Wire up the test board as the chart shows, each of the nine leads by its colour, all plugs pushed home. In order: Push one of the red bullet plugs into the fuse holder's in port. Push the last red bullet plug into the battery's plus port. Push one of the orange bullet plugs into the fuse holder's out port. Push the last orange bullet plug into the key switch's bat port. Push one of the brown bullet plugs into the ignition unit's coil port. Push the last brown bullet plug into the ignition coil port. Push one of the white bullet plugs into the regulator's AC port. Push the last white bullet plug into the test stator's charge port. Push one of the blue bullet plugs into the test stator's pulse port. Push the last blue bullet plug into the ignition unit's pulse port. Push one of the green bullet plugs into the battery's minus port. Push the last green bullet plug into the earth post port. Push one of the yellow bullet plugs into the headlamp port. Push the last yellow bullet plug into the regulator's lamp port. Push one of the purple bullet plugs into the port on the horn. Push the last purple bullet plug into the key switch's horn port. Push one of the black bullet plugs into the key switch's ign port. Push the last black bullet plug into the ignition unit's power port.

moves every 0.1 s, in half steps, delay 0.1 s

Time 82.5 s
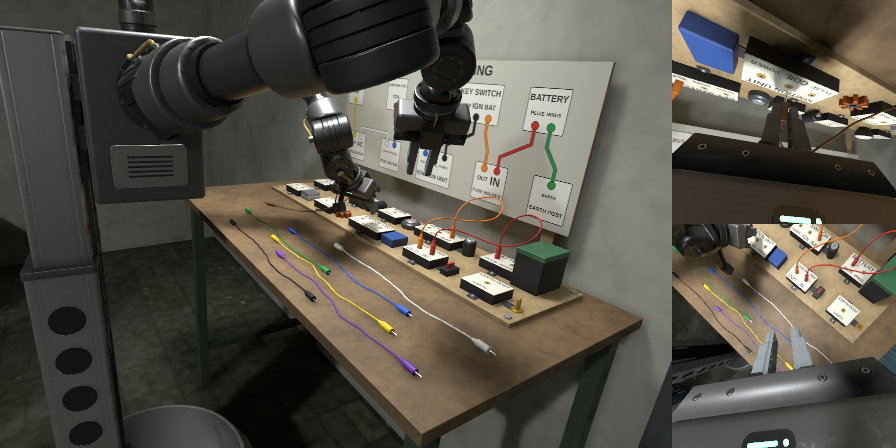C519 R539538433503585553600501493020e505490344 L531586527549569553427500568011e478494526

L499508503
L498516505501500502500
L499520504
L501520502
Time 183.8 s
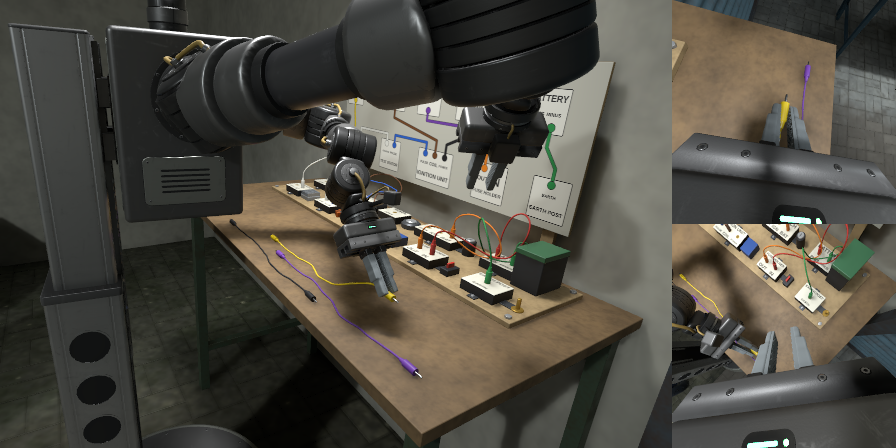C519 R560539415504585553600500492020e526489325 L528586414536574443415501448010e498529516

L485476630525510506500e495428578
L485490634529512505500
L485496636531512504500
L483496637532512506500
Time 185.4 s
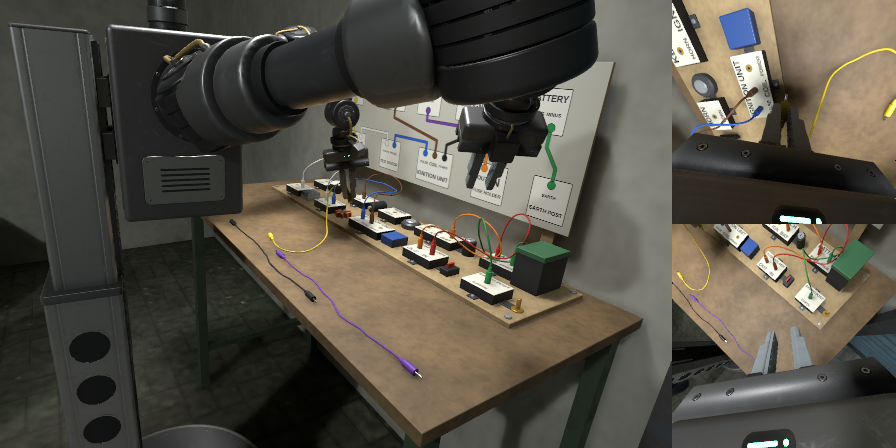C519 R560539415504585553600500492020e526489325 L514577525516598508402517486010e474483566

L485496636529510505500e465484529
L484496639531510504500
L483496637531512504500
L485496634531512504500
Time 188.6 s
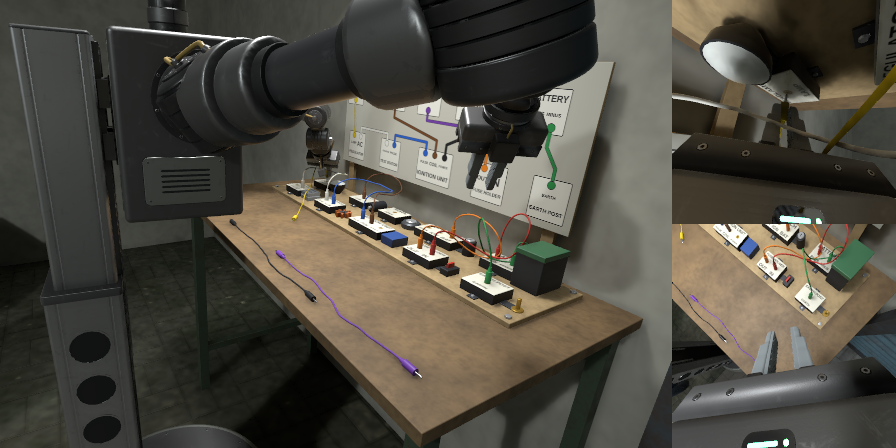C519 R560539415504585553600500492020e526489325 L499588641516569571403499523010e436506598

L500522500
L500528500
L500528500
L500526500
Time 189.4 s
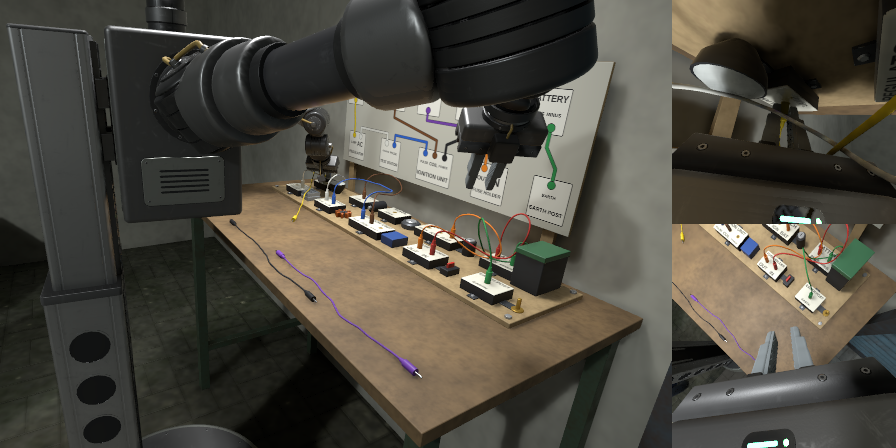C519 R560539415504585553600500492020e526490325 L499593641517568572403500523010e437510597

hold
hold
L502504499498500501510
hold
hold
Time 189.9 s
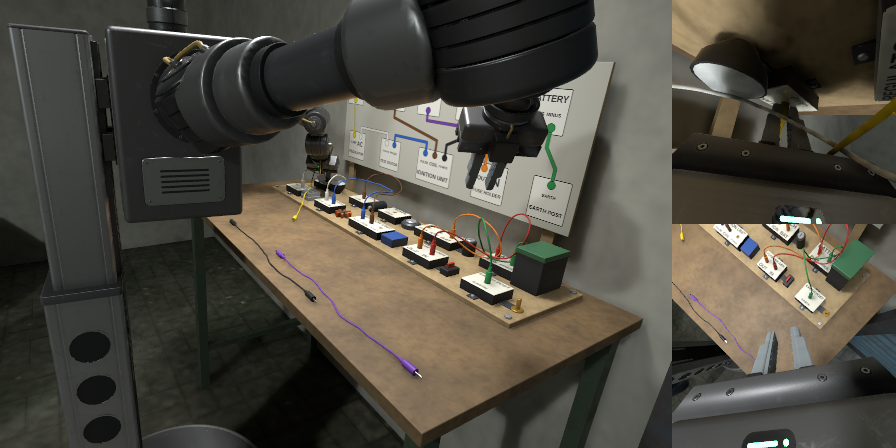C519 R560539415504585553600500492020e526490325 L499593641516568571403500523010e436509597

L500502500
L495486487
L490462465
L488434447492500501500e490452501
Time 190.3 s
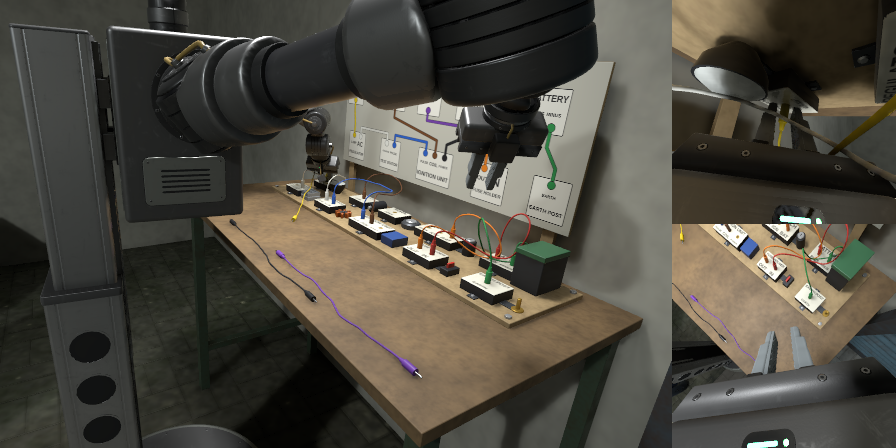C519 R560539415504585553600500492020e526490325 L499592640516569571403499523020e436509597

L484412436480498505500
L480402424467498509500e484420495
L479402414453498512500e481400487
L474424399445498512500e483404482
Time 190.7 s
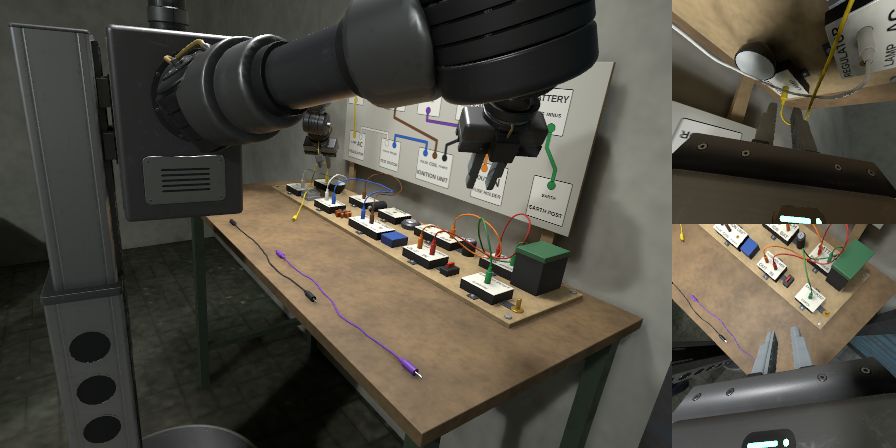C519 R560539415504585553600500492020e526489325 L496576627515578561403500523020e433496597

L467456378439496514500e484428484
L462488363437496515500e487452487
L464506356436498516500e488478496
L463514354434498516500
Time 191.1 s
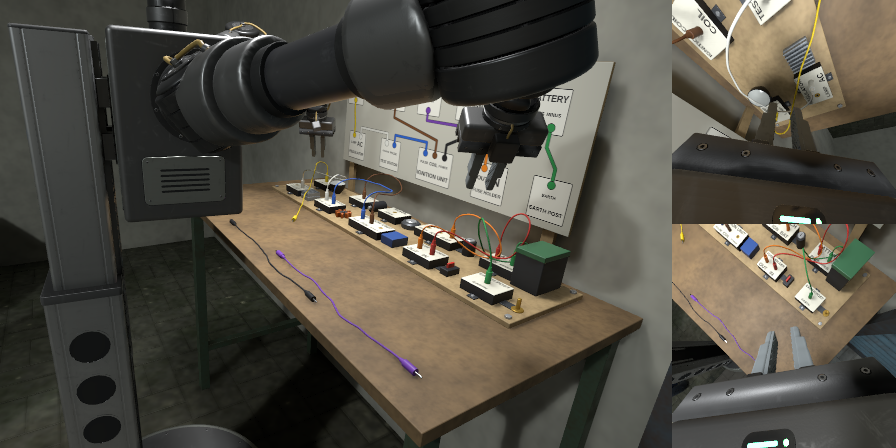C519 R560539415504585553600500492020e526489325 L491565606508595531402501521020e429481594

L462514357434498516500
L462520359435498514500
L463530360437498513500
L467548378443498513500
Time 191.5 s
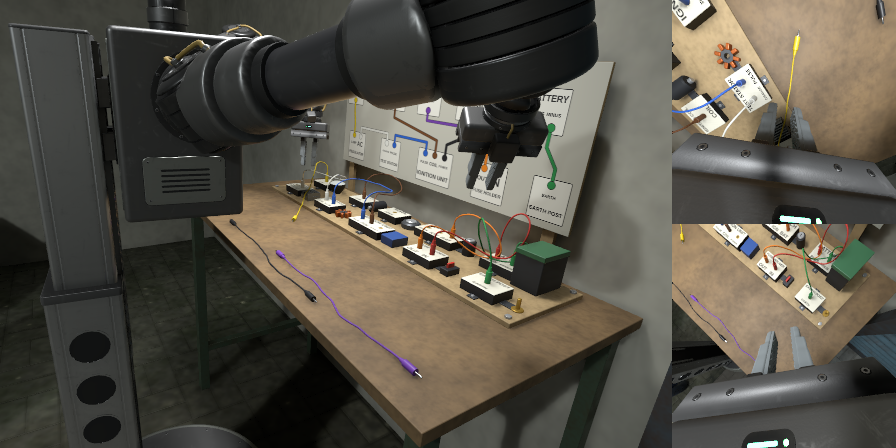C519 R560539415504585553600500492020e526489325 L483569572497598480402501519020e426485597

L474572405451498512500
L484580436467498507500
L492572465482498502500
L497552484
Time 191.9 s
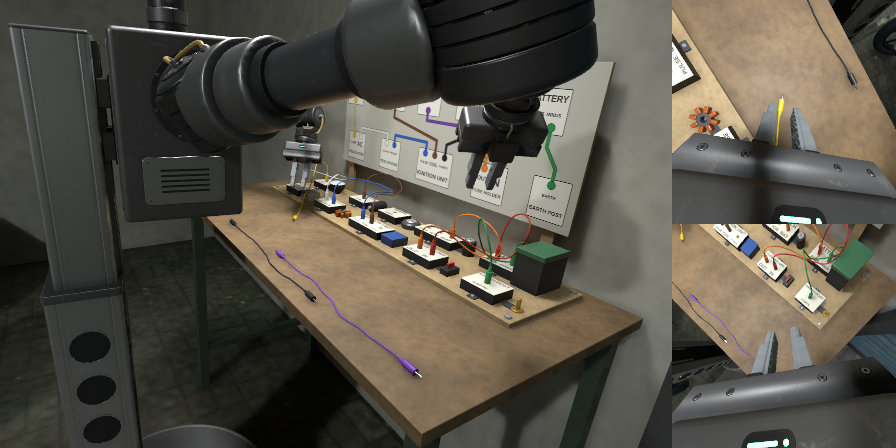C519 R560539415504585553600500492020e526489325 L478582552490586450402499518020e427499599

L498532494
L499518498500500500500
L499510498
L500506500
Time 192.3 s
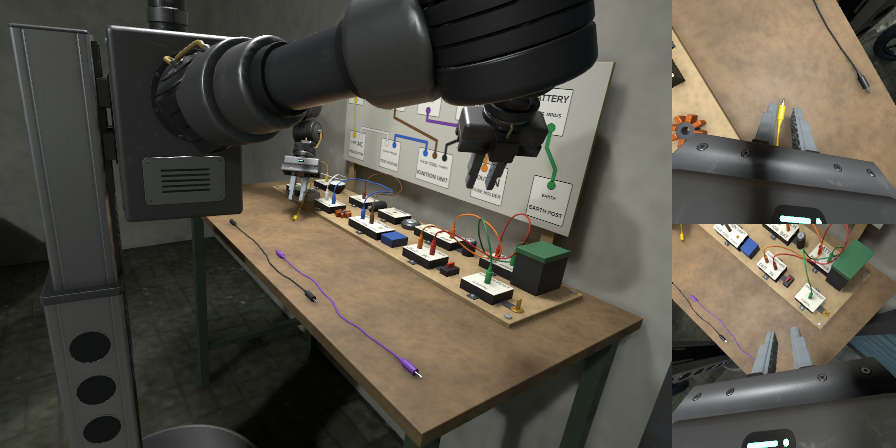C519 R560539415504585553600500492020e526489325 L477590550490584447402500518020e428504600

hold
hold
hold
hold
L498520501496498499500
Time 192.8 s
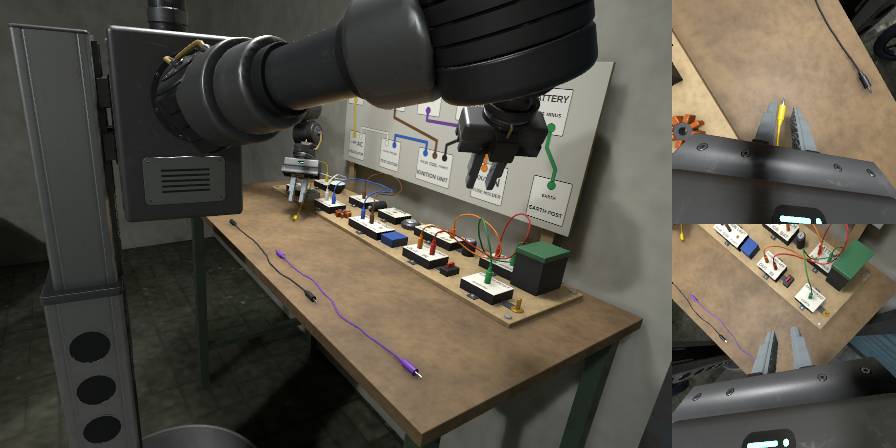C519 R560539415504585553600500492020e526489325 L477591550490584447402500518020e428505600

L496542501492496501500
L494548502492496501500
L496540501494496500500
L498530501
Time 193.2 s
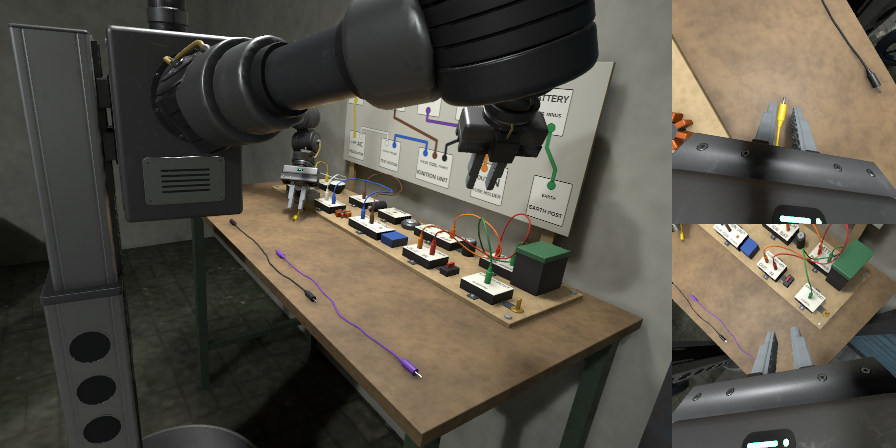C519 R560539415504585553600500492020e526489325 L477596550491582444401500516020e428509600

L500520500
L500512500
L500508500
hold
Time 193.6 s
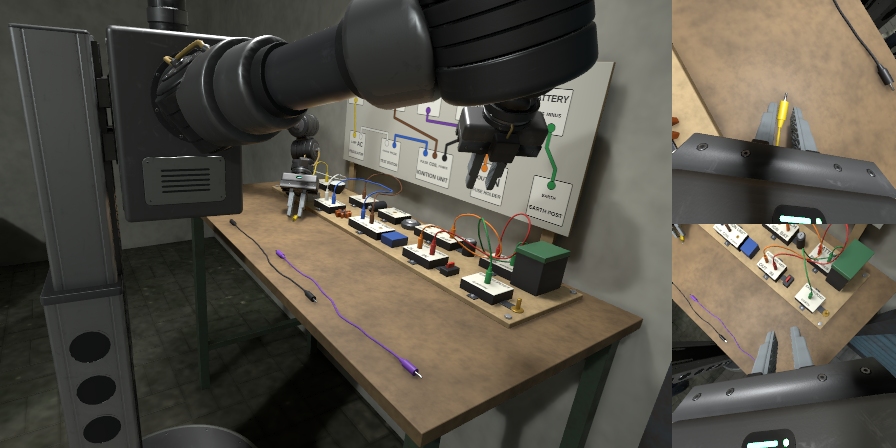C519 R560539415504585553600500492020e526489325 L476602550492581442401500515020e428513600

hold
hold
L500498500500500500480
hold
L500500500
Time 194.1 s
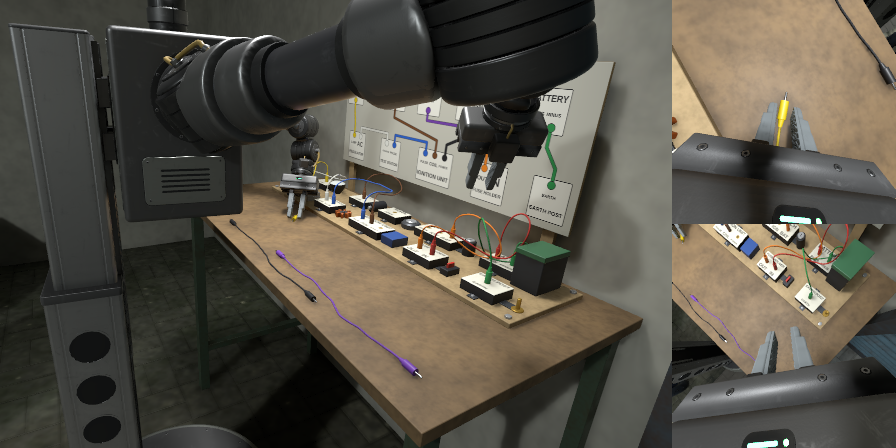C519 R560539415504585553600500492020e526489325 L476603550492581442401500515020e428513600

hold
hold
hold
L500470500e496474501
L499438503506502498500e486456503
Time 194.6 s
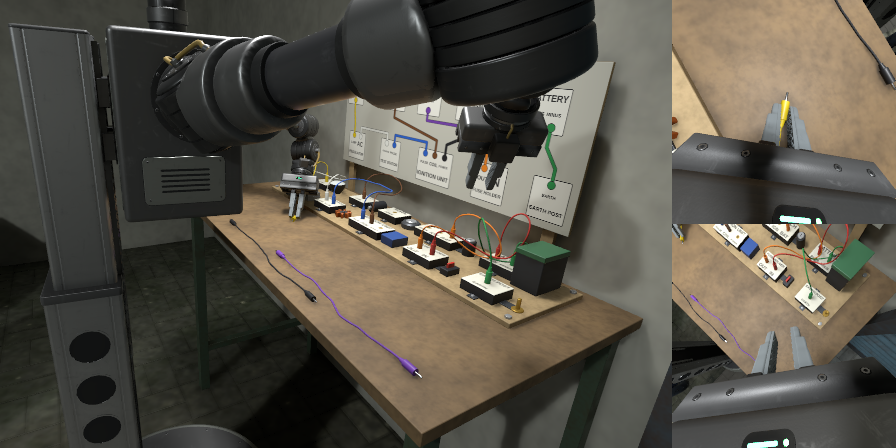C519 R560539415504585553600500492020e526489325 L476603550492581442401500515010e428513600

L499412515522508490500e474438505
L496404533540514480500e465426502
L497418560552518474500
L496442582557520474500
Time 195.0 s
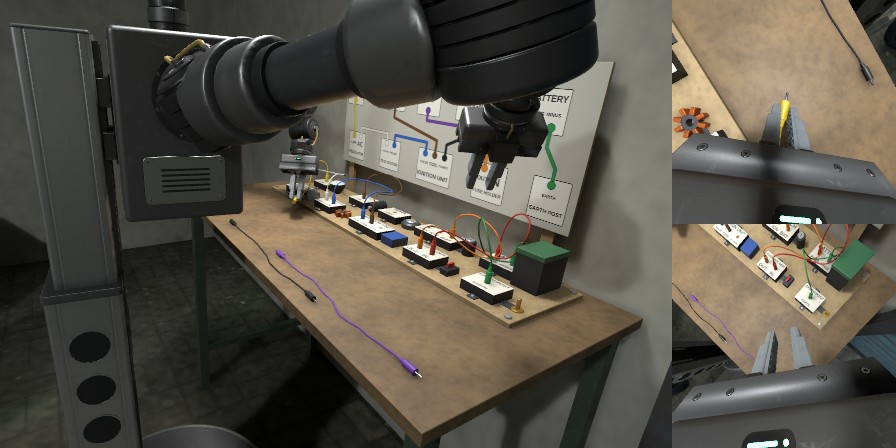C519 R560539415504585553600500492020e526489325 L476586554496589455402505520010e423500600

L496466601561520473500
L496484607562520470500
L498492613564520470500
L499492614562520470500e449510507
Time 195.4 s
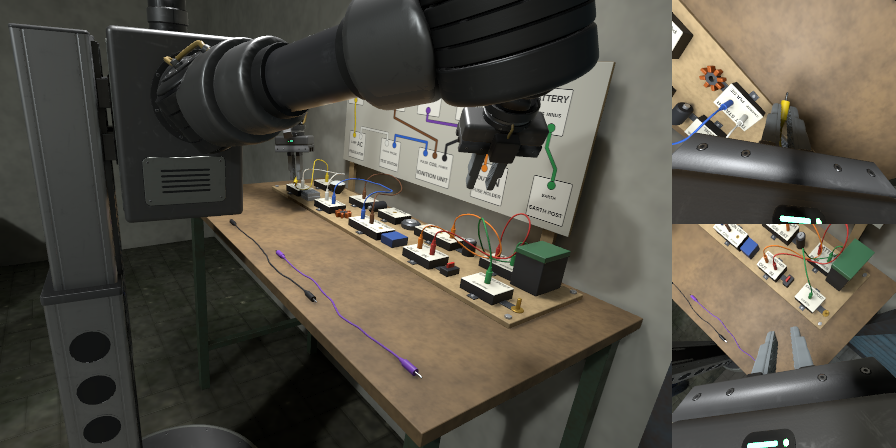C519 R560539415504585553600500492020e526489325 L475578573511599495408512538010e414493601

L500490616561520469500e439520506
L500490616561520469500
L498494611563520468500
L493496604561520469500
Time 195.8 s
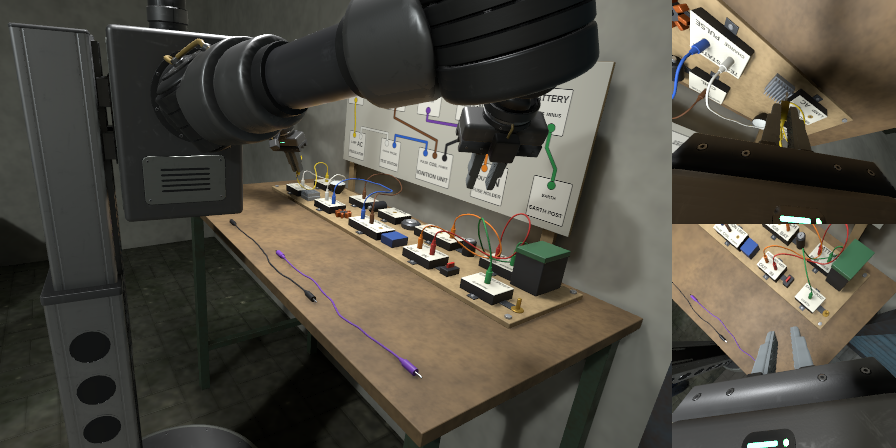C519 R560539415504585553600500492020e526489325 L475576596534588533418511556010e401497602

L489502592549516475500
L488512582536510481500
L489520567527506487500
L490534544516504492500
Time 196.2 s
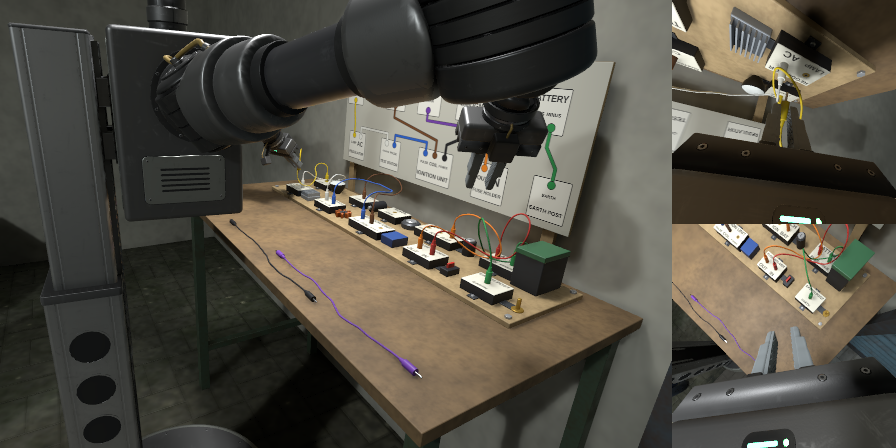C519 R560538415504585553600500492020e526489325 L474577616552565555426502567010e380511599

L495540523
L497534510502500499500
L499520503
L498512501
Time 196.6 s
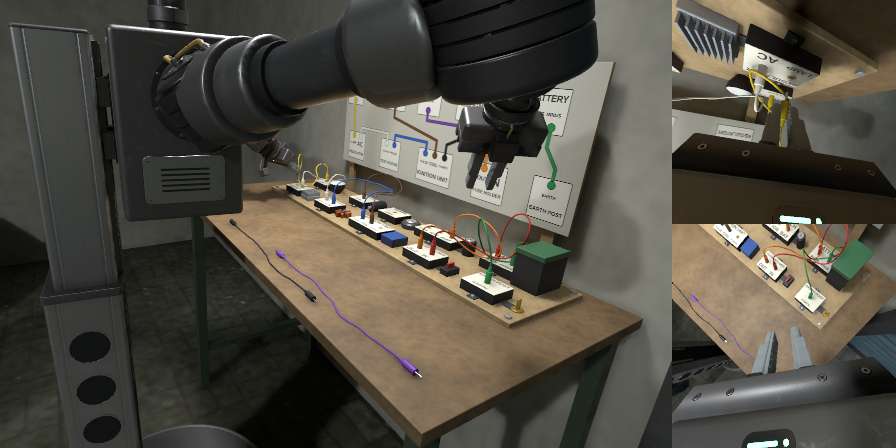C519 R560539415504585553600500492020e526489325 L473584622555559559427500568010e375514598

hold
hold
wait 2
L500502500
L500510500
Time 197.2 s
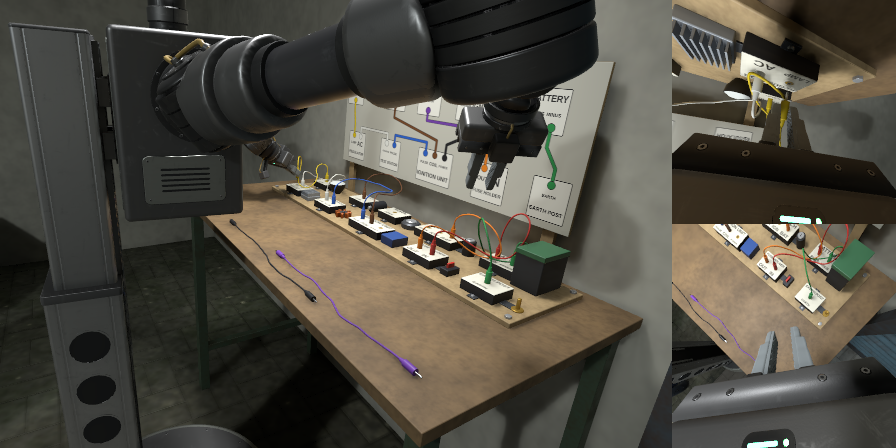C519 R560539415504585553600500492020e526489325 L472585622555559559427500568010e376514598

L498518501501500502500
L498520501
L500518500
L500520500
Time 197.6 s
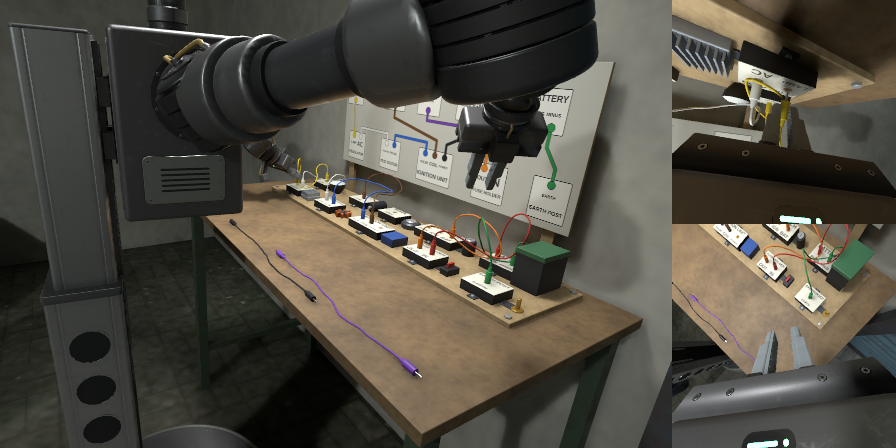C519 R560539415504585553600500492020e526489325 L472588622555559559427499568010e377515599

L498522501e506512498
L498526501
L498528501
L498528501
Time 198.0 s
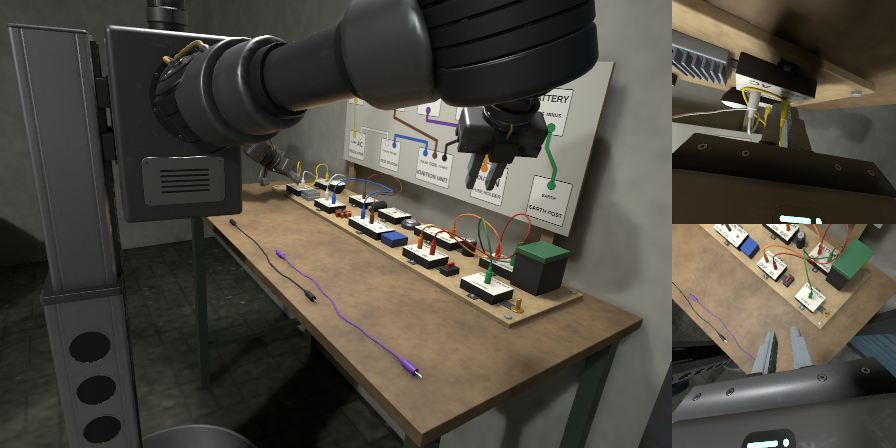C519 R560539415504585553600500492020e526490325 L472591622555558560427499568010e378517599

L498526501
L498520501
L498516501
L498514501
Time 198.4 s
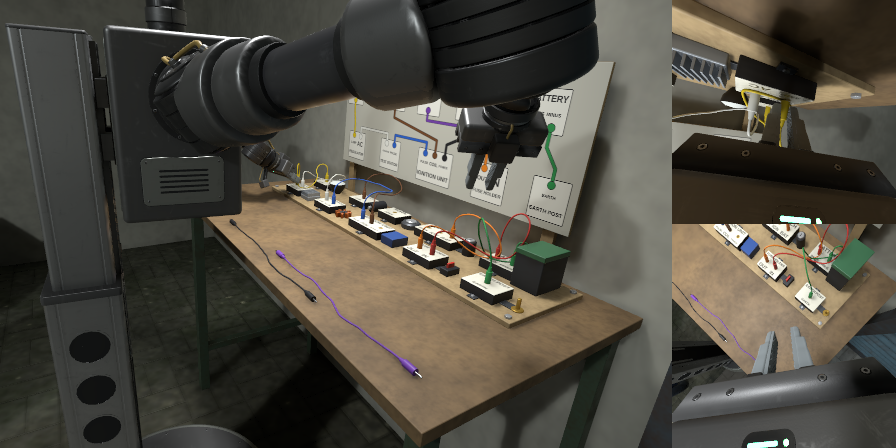C519 R560539415505585553600500492020e526489325 L472591622556556561426499568010e378517599

hold
L498514501497502503500
hold
hold
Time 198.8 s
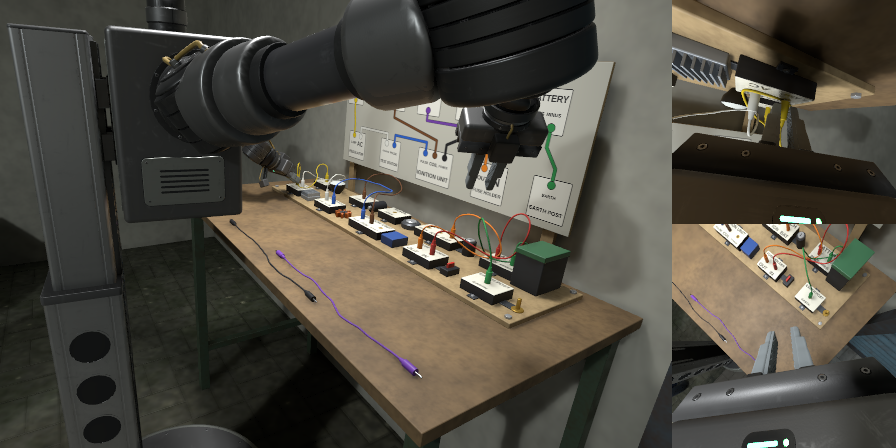C519 R560539415504585553600500492020e526490325 L472591622555557560427499568010e378517599

L500502500
L500490500
L500482500
L501476502500502500500
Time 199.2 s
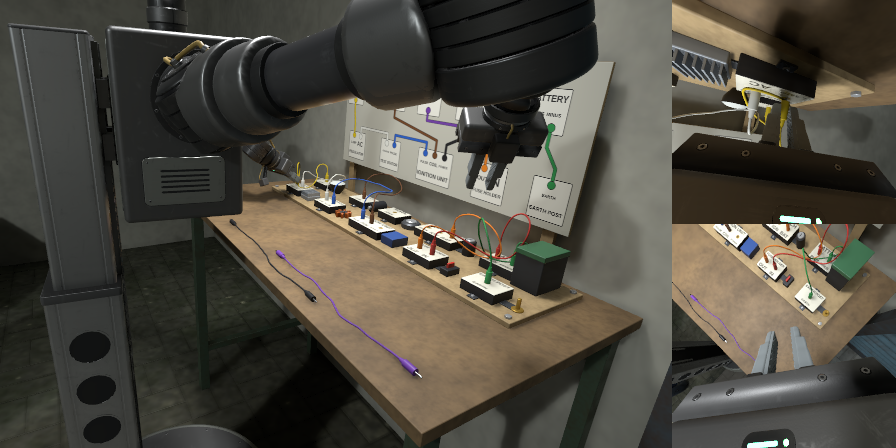C519 R560539415504585553600500492020e526490325 L472591622555559559427499568011e377516599

L500482500500518500500
L500490500500536500500
L501496502499554498500
L501496502497566497500
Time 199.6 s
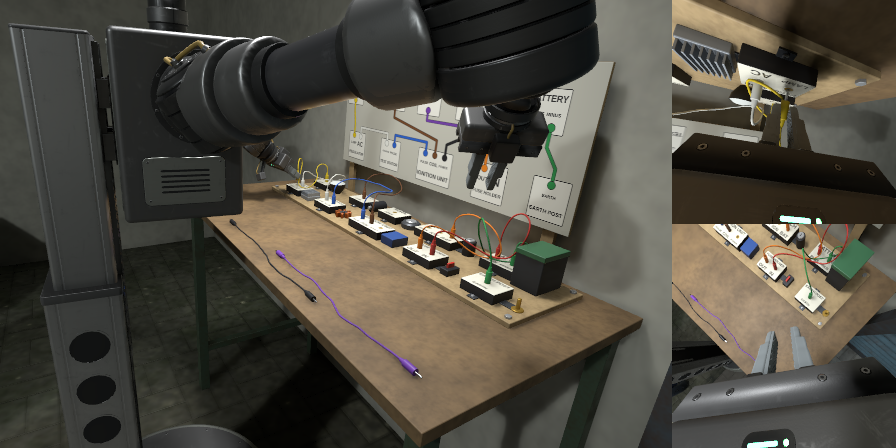C519 R560539415504585553600500492020e526489325 L472588622559560554433499575010e371516597

L499496503497570497500
L498494501499566498500
L497496499499554498500
L499498498499540498500
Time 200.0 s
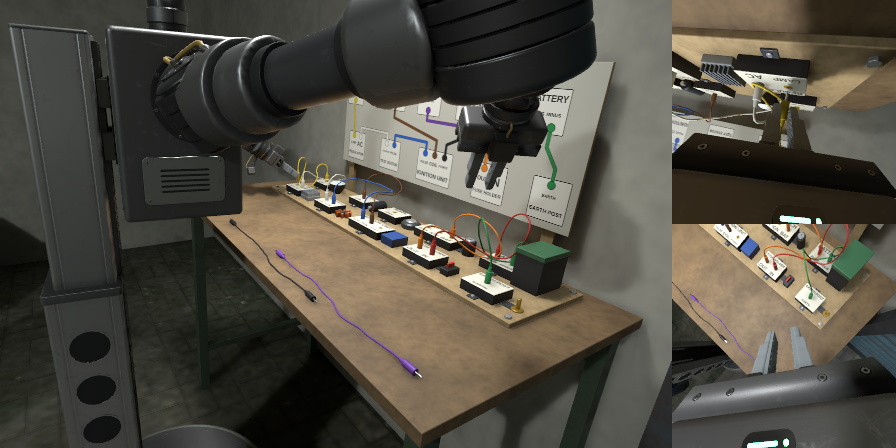C519 R560539415504585553600500492020e526489325 L472587622579559517479501598010e365515594

L500498500500520500500
hold
L500498500500500500500
hold
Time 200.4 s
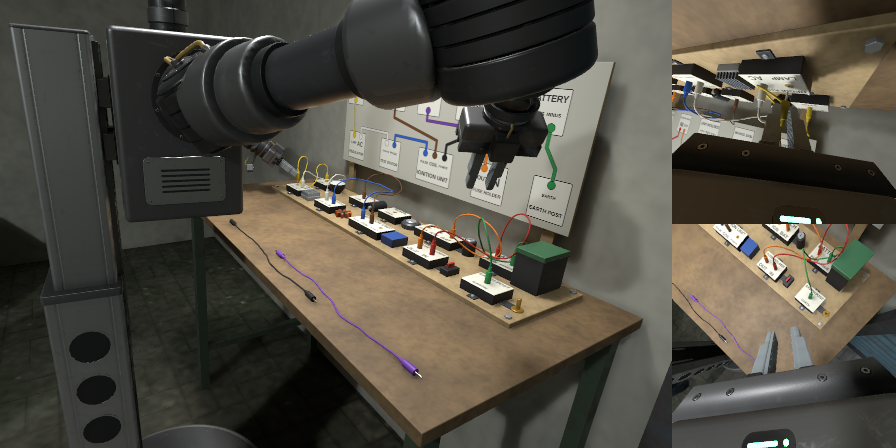C519 R560539415504585553600500492020e526489325 L472586622581559502497501600010e366515595

hold
hold
L501506502
L498510501
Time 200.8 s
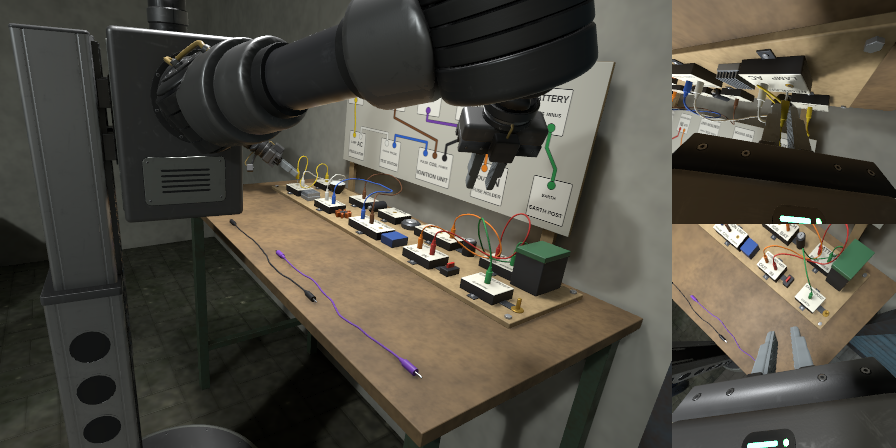C519 R560539415504585553600500492020e526489325 L472586622581559502497501600010e366515595

L498514501
L500518500
L500520500
L500522500
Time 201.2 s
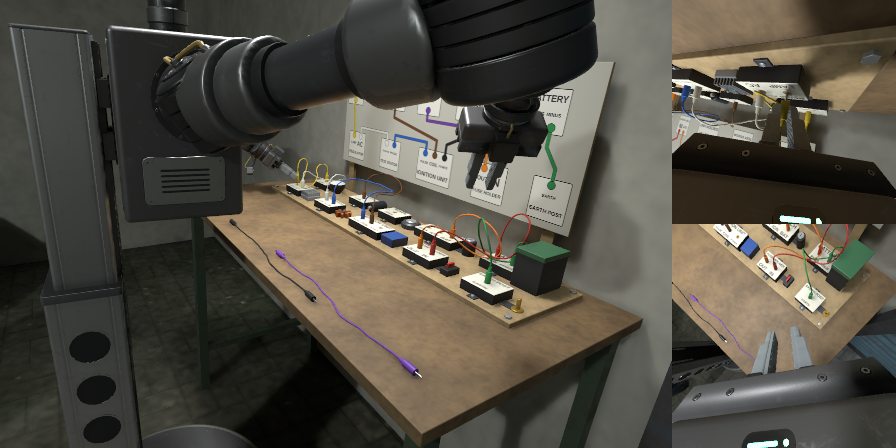C519 R560539415504585553600500492020e526489325 L472589622581558502497501600011e367515595

L500526500500500500500
L500528500
L498528501
L498528501
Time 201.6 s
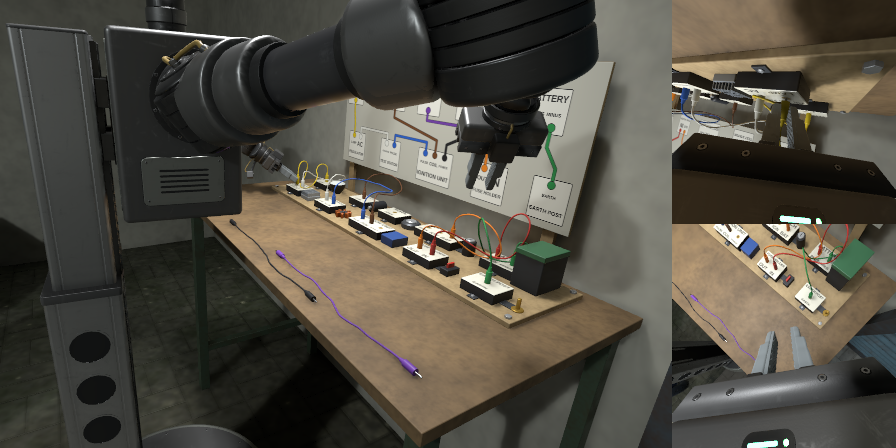C519 R560539415505585553600500492020e526489325 L472592622583556503497500600011e369516596

L498514501
L498508501
hold
hold
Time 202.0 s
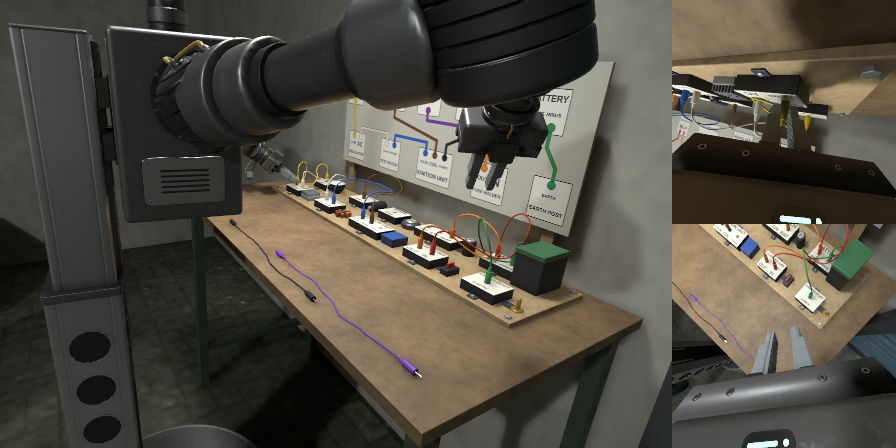C519 R560539415504585553600500492020e526490325 L472592622582557502497501600011e369516596

hold
L500508500499500503510
hold
hold
hold
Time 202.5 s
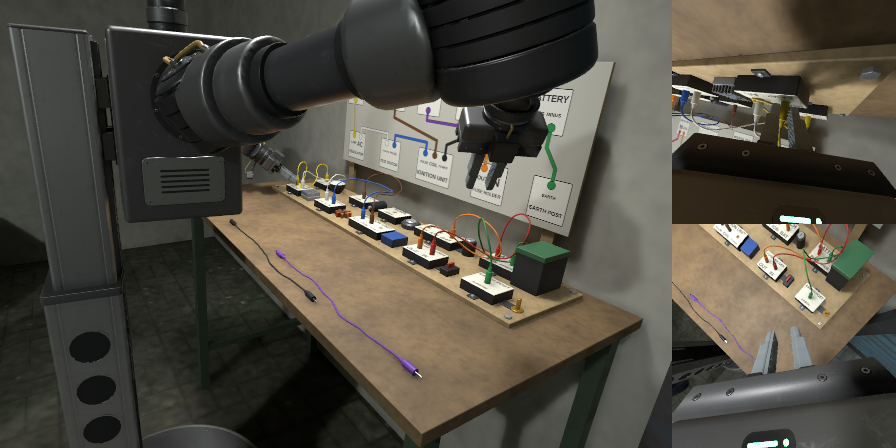C519 R560539415504585553600500492020e526490325 L472593622582558502497501600020e369516596

R487504511 L485488499
R465514529500498500500 L461466498
R449528555503490501500 L441442499492492503500
R445538586507482502500 L430426500475474508500
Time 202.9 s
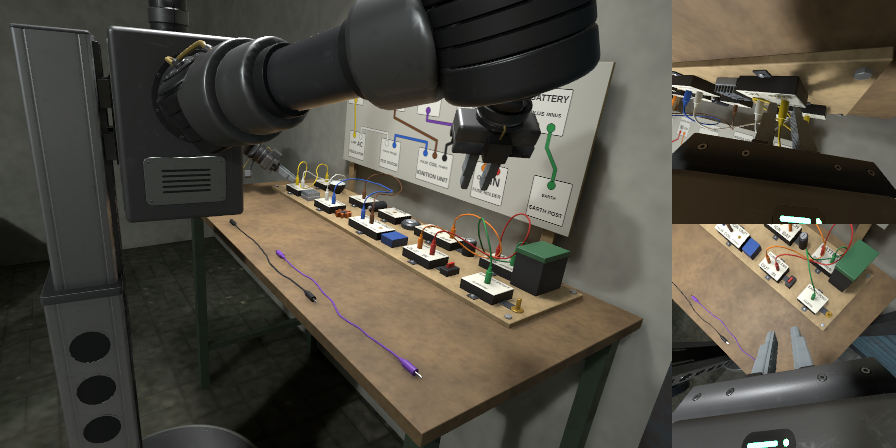C519 R557540418504585553600500493020e527489326 L469590622581558502497501600021e365515594

R450544608509476501500e550496559 L436424499462460513500e428498457
R453548615509474501500e557494575 L449430498455454516500
R449546617510474503500e559500587 L461432492451450517500
R442540615510476503500e558506594 L473432482451448517500
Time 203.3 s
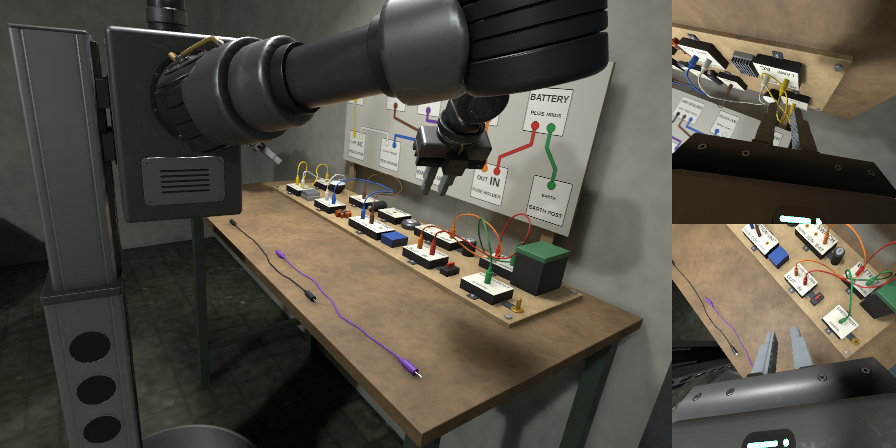C519 R546549438495582557600501508020e536489338 L456575622576565507472523593021e350514586

R434536609509478501500e553508598 L489438468451448517500
R424534604509480501500 L510446454451448517500
R419532602509482501500 L528456446451448517500
R415532599507482502500 L541466440451448517500
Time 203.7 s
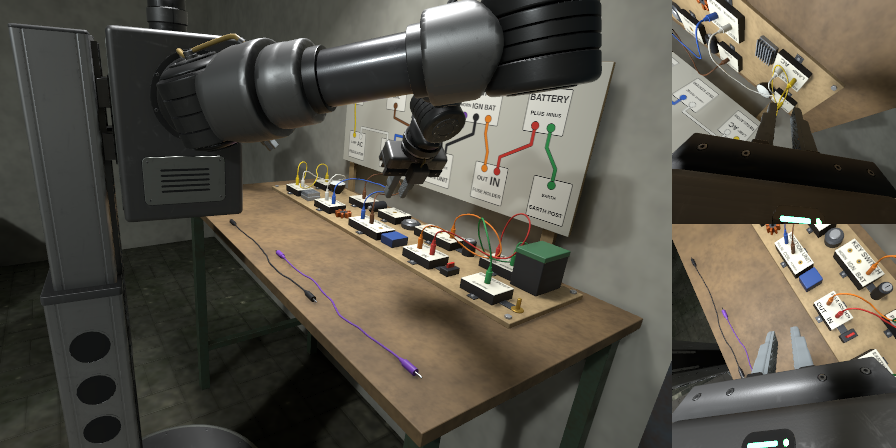C519 R532557461484579559597501524020e547490359 L453562615565576509437547563021e351513586

R410532594507482502500e529520617 L545472440451448517500
R404530590507482502500e520522622 L545472440451448517500
R396532578507482502500e513526618 L544470438451448517500
R390534563507484502500 L544472438451450517500
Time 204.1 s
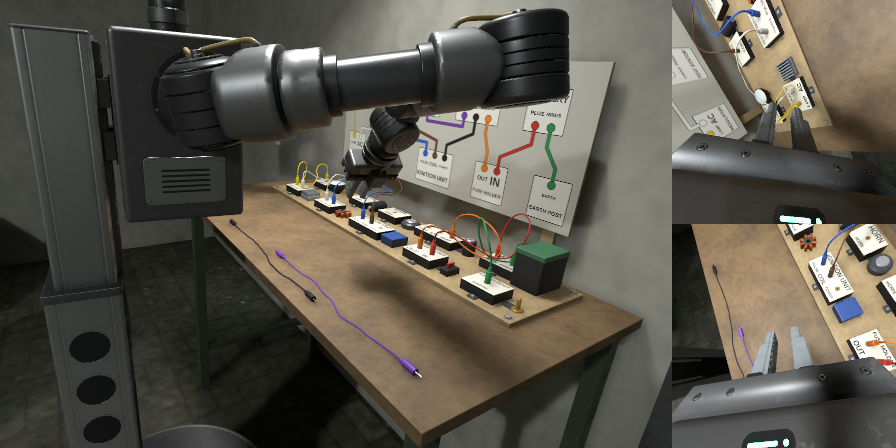C519 R515563479476576560594502535020e553494384 L460556605555583504418553522021e365510594

R385542535507484502500 L546472436451450517500
R384550500506484500500 L546470436451450517500
R395558470504488501500 L543472439451450517500e566476513
R410564459504492501500 L543472439453448516500e555464507
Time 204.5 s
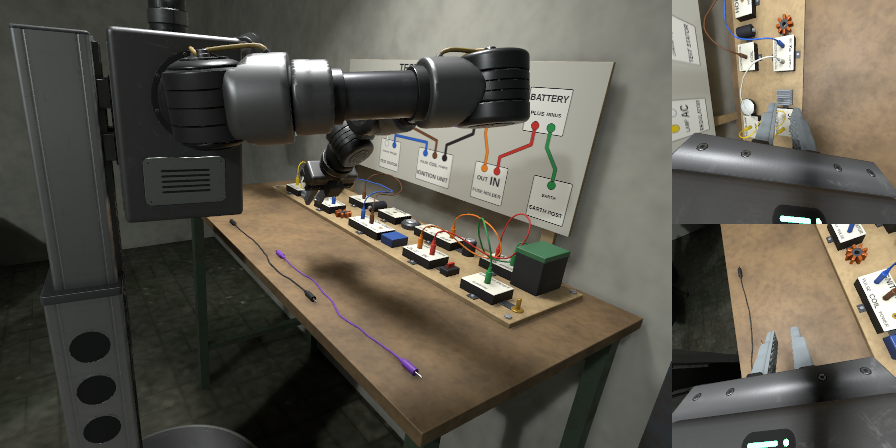C519 R488573489467573560588501548020e554504405 L471549590545589490414540467021e383506600

R433564466503494501500 L543470439453448516500e544462504
R463562483 L543470439452450514500e540472501
R485550499 L543472441460458512500e538476500
R495534504 L541474442472472510500
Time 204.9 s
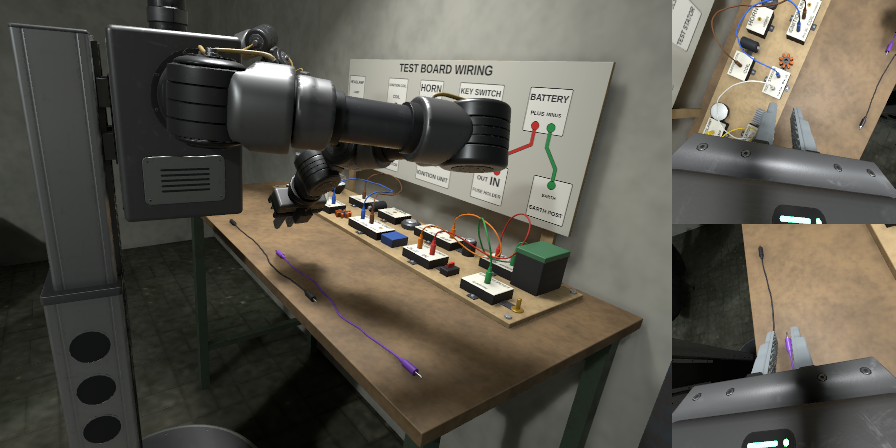C519 R475584482464572559586500552020e553521410 L479544579542588477429516432021e393499601

R501518502 L531478456485484505500
R502510499 L515490476
R499504498
hold
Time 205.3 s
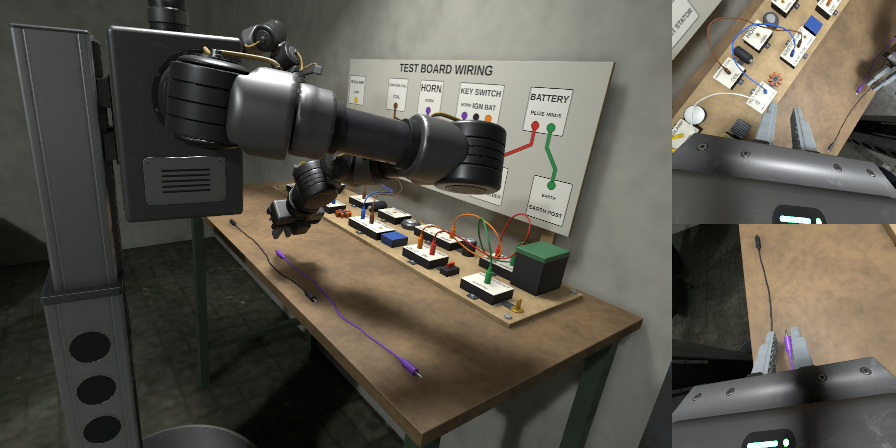C519 R474591483464572559586500552020e552527409 L487539569542586470443499418021e399496601

hold
hold
hold
R499520498
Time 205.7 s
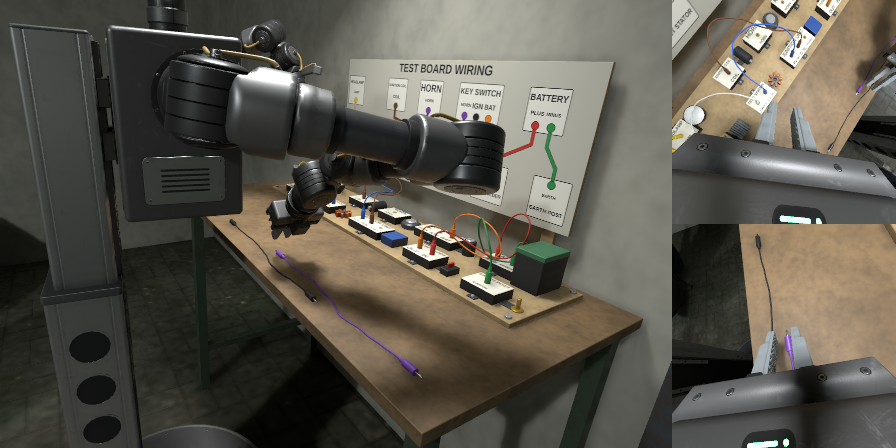C519 R473591483464572559586500552020e552528409 L486539569542585470443499418021e399496601

R499540498
R499544498502498499500
R501536497
R501530497500500500500
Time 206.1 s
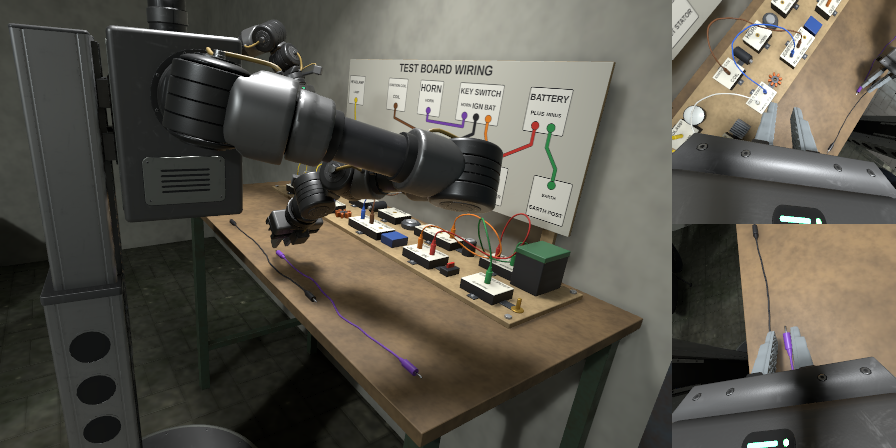C519 R473597483464572559585500552020e551535406 L486539569542585469443499418021e399496601

R500522500
R500512500
R500506500
hold
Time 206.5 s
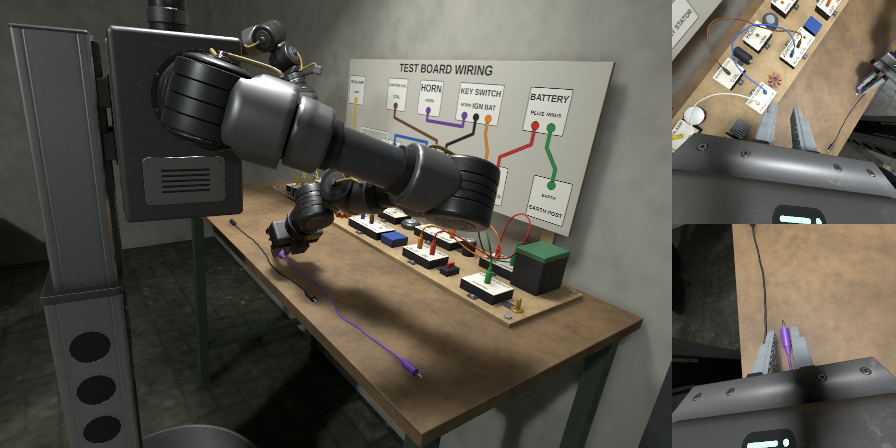C519 R473602482464572559585500552020e550540404 L486539569542585470443499418021e399496601

hold
R500500500
hold
R500500500500500500480
hold
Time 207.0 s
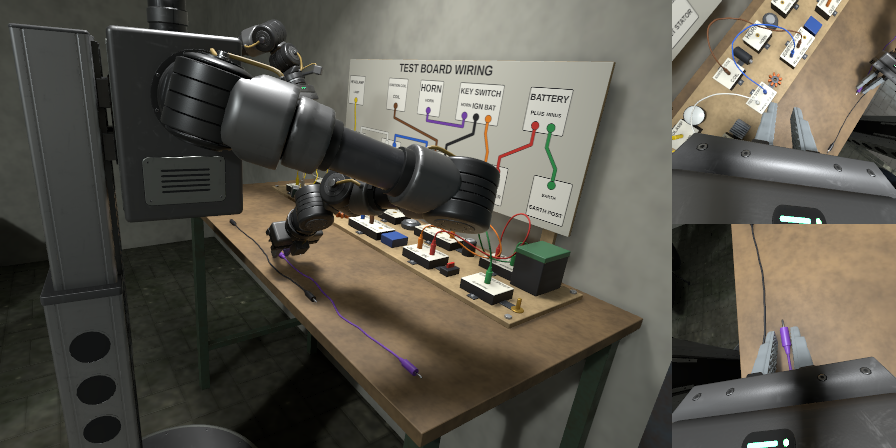C519 R473603482464572559585500552020e550541404 L486539569542585470443499418021e399496601

hold
hold
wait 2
R500470500e509464514
R503438501501498496500e515426531
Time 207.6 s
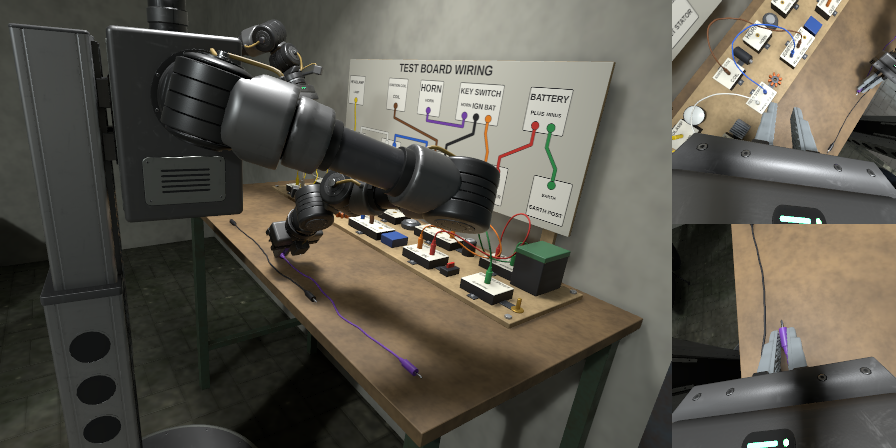C519 R473603482464572559585500552010e550541404 L486539569542585470443499418021e399496601

R513412514503486484500e516378552
R527406531505472471500e507356559
R547420552505460458500e496356563
R566446568505454452500
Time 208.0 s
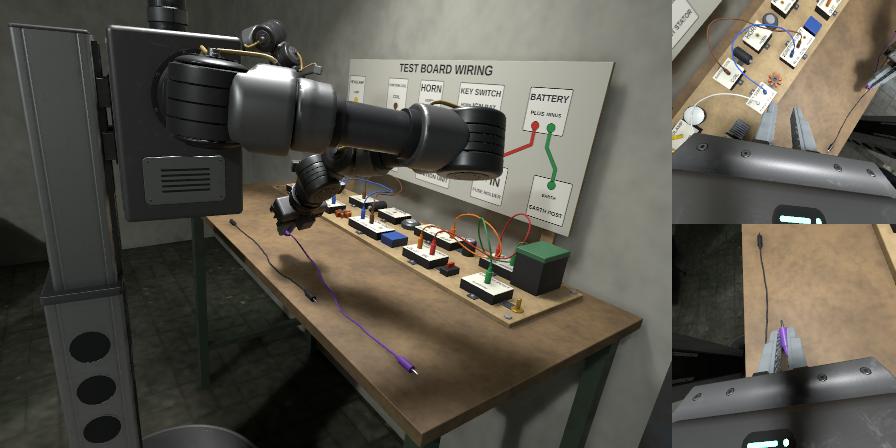C519 R476586485466574558579489560010e552518413 L486539569542585470443499418021e399496601

R570470569506454449500
R566484558508454449500
R564492552508454449500
R567494553508454449500e482462534
